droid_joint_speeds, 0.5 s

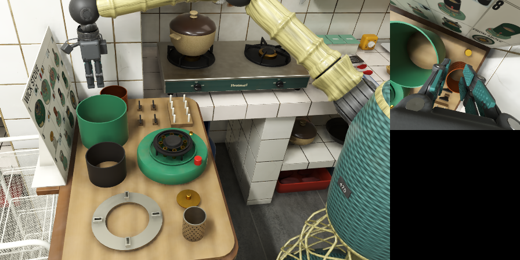R joints 130 40 39 68 -53 -83 7, 874 -468 162, -2 2 -100, 8 -100 -2, 30. Torso joints 501. Camera 756 587 800, -16 -76 -63, -98 16 6

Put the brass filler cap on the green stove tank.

[-0.25, -0.02, -0.03, -0.19, 0.00, 0.16, 0.02, 0.73, 0.000]
